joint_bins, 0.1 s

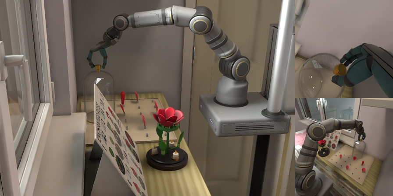R joints -19 35 -41 73 23 44 -1, 628 -85 250, 0 0 -100, 94 -34 0, 35, tips 13 16 104, 17 63 106, 3 63 105. Torso joints 587. Base. Camera 626 1455 711, -13 -92 -37, -99 13 1

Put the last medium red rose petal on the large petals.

128 128 128 128 128 128 128 87 128 131 128 128 126 128 128 126 128 128 128 128 128
